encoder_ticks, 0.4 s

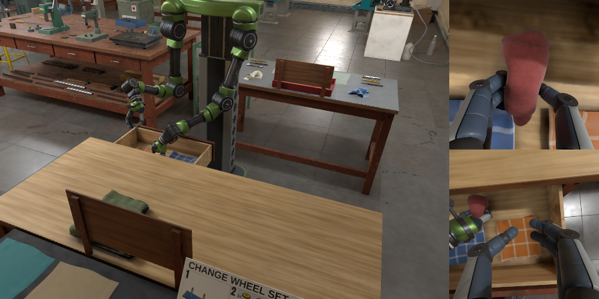R joints 23 -5 119 47 -103 74, 489 -282 862, 44 -1 -90, -1 -100 1, 18, tips 0 -19 145, 12 17 146, -12 17 147. L joints -35 14 63 30 -35 95, 569 -107 676, 52 1 -85, 1 -100 -1, 11, tips 0 13 144, 12 -15 146, -12 -14 145. Torso joints 593. Base. Camera 1963 831 1832, -80 -30 -53, -37 93 3
2306,1993,3403,2587,881,2888,18,0,-19,145,12,17,146,-12,17,147,1650,2207,2770,2390,1653,3130,11,0,13,144,12,-15,146,-12,-14,145,593,0,0,2048

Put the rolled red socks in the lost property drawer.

2306,1993,3403,2587,881,2888,18,0,-19,146,12,17,146,-12,17,146,1628,2237,2710,2391,1689,3135,0,0,7,141,12,-9,144,-12,-9,143,593,0,0,2048
